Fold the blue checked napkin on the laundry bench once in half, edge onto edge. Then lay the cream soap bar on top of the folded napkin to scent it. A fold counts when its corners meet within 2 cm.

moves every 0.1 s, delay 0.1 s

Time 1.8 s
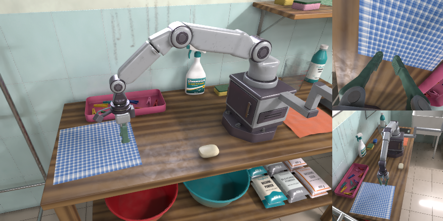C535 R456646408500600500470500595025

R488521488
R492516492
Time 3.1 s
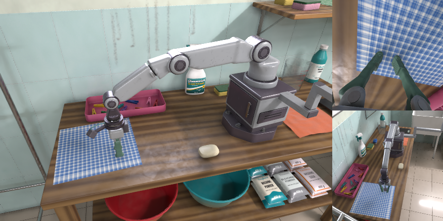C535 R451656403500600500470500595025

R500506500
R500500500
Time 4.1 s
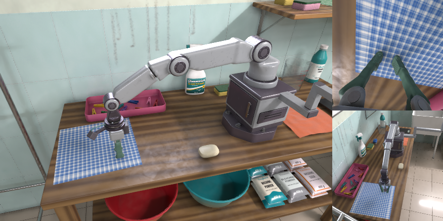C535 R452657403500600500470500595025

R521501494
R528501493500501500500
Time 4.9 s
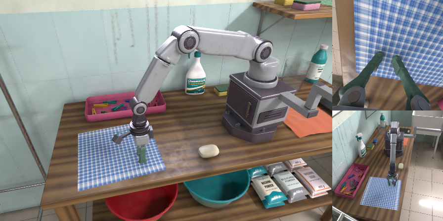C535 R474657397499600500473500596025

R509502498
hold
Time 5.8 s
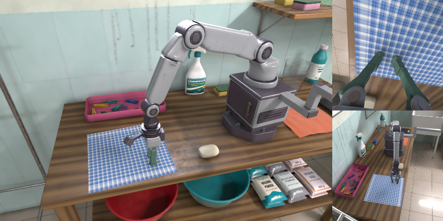C535 R484657394499600500475500597025

R534502491500503500500
R532502491500503500500
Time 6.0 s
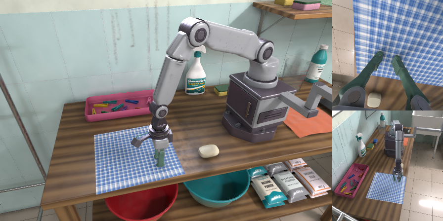C535 R492657392499600500477500597025

R529502492500502499500
R523502494500501499500
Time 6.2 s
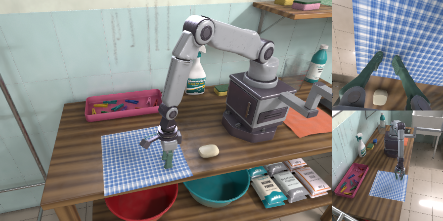C535 R500657389499600500479500598025

R516502497500501499500
R508502498
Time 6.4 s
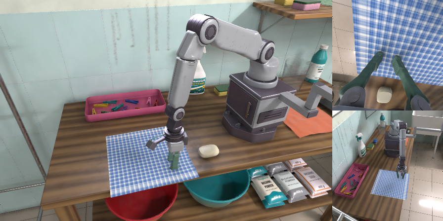C535 R503657389499600500480500598025

hold
R501502500
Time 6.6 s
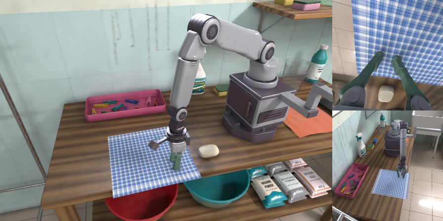C535 R504657388500600500480500598025

hold
R500502500
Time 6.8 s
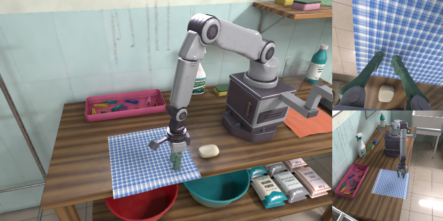C535 R504657388500600500480500598025

hold
R500501500500500500504
R500494499
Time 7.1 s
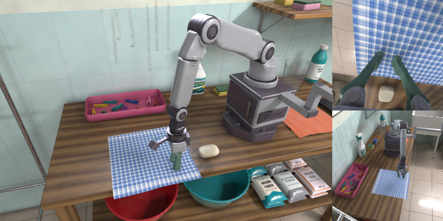C535 R504657388500600500480500598025

R501487496501500500509
R502487493506500501500
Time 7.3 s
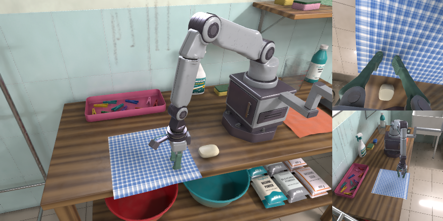C535 R504655388500600500480500598025

R503490491511500502513
R503492490514500503500
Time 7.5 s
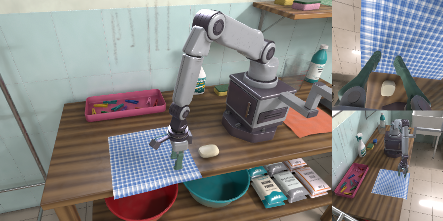C535 R505652386499600506480494598037

R503494489516499504505
R504494489518499504500
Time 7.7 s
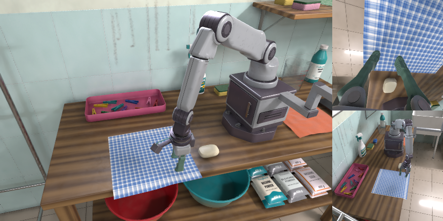C535 R506651384496598518480482596042

R504494488518500504506
R504494488517500504500
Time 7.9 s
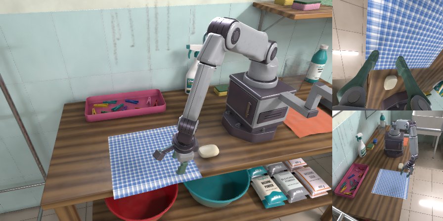C535 R506649382493595531480468593047

R504495488517499503500
R505499488517499503500
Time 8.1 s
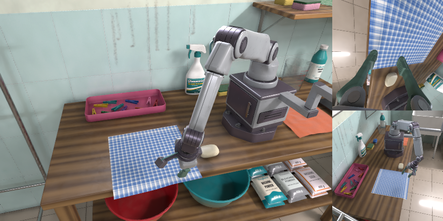C535 R507648379490590543481456588050

R505504488517499504500
R505507487517499504500
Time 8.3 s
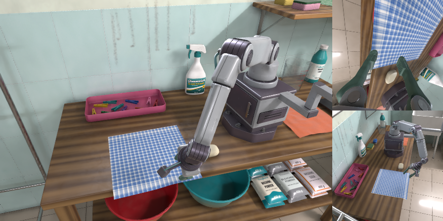C535 R508648375486581557482441579050

R505508488517499504500
R503511490514499503500
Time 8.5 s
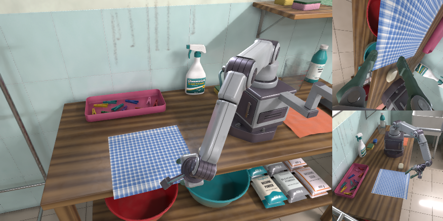C535 R509650373484574565483433573050

R502516493510500502500
R500519502506500501500
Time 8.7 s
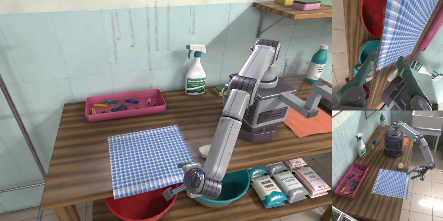C535 R510653371483567572484426565050

R498519510
R496514513
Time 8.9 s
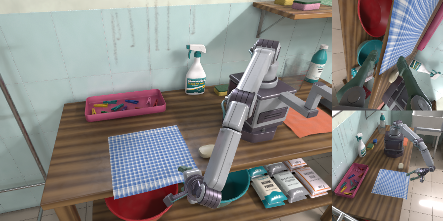C535 R510658373482564575485423562050

R496508513
R497504508
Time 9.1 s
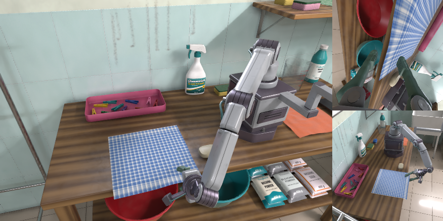C535 R509660376482564575485423562050

hold
hold
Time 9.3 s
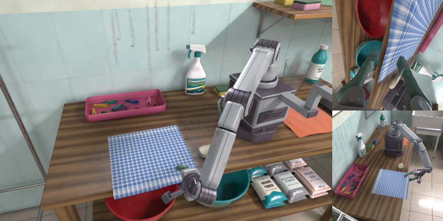C535 R508660377482564574485424563050

R500492500
R501485500
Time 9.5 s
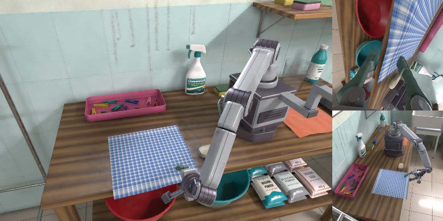C535 R508660377482565574485424563050

R501482499500500501500
R500482499501500501475
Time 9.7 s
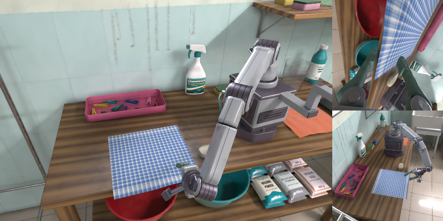C535 R509655377482565574485424563050

R500488499
R501495499500500500460
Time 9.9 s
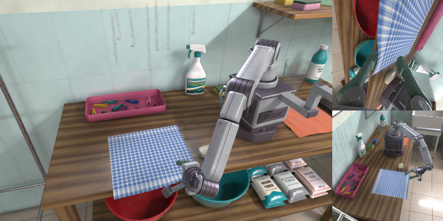C535 R508652377481564574485423562039

R501498499500500500471
R500499499
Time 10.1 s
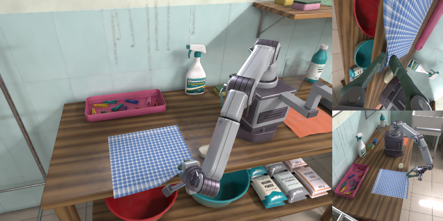C535 R509652376481564574485423563002

R500500499
hold
